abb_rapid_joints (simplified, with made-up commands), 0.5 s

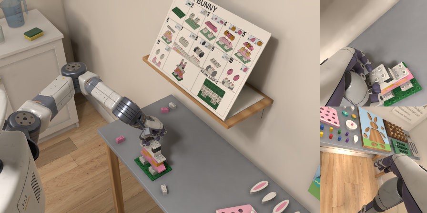R joints 68 62 -42 135 -113 101 -120, 443 -239 1027, 0 0 -100, 100 0 0, 96, tips 15 -12 123, 21 106 124, 4 106 125, -13 107 122, -28 104 102. L joints 70 71 -66 127 55 -94 83, 475 326 928, -6 -4 -100, -85 -53 7, 16, tips 18 -25 106, 17 -67 108, 6 -45 63, -10 -43 56, -22 -42 50. Torso joints 624. Base. Camera 449 -612 1944, 4 75 -66, 100 -6 0
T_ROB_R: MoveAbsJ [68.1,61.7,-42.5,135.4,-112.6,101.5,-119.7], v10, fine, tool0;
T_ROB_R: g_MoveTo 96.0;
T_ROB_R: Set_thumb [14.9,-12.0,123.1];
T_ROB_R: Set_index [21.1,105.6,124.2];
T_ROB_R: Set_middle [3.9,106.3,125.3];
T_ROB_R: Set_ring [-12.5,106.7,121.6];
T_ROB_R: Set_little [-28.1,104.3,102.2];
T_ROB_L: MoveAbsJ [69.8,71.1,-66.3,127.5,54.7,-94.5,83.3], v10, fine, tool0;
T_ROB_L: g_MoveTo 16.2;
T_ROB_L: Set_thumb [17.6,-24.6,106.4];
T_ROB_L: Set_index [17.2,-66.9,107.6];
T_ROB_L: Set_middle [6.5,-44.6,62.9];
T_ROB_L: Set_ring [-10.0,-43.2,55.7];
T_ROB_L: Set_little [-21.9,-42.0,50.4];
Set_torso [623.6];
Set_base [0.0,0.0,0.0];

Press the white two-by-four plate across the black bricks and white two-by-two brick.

T_ROB_R: MoveAbsJ [68.1,61.7,-42.4,135.3,-112.5,101.5,-119.7], v10, fine, tool0;
T_ROB_L: MoveAbsJ [70.8,70.9,-65.5,127.5,56.0,-95.9,82.8], v20, fine, tool0;
T_ROB_L: g_MoveTo 26.5;
T_ROB_L: Set_thumb [16.2,-18.3,107.3];
T_ROB_L: Set_index [16.2,-75.0,107.7];
T_ROB_L: Set_middle [6.5,-44.1,67.5];
T_ROB_L: Set_ring [-10.0,-40.7,58.7];
T_ROB_L: Set_little [-21.4,-40.5,53.4];
Set_base [-0.1,0.0,0.0];
